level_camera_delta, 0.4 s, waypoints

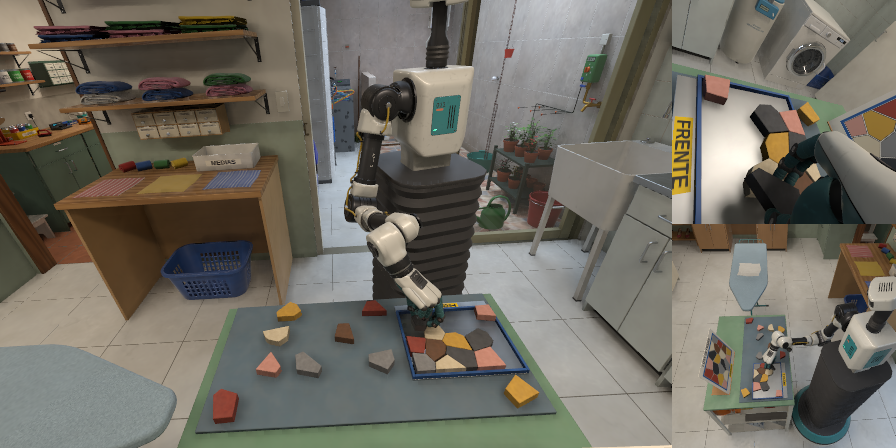R 183 598 558, 0 100 0, 79 0 -62, 28, tips 15 26 124, 24 68 125, 7 70 125, -10 43 56, -22 42 51. Base. Camera 674, -3 49 87, 100 6 0

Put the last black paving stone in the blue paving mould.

R572504513500478500486t500512497i499496499m500494498r500499500l501499501 B500500500
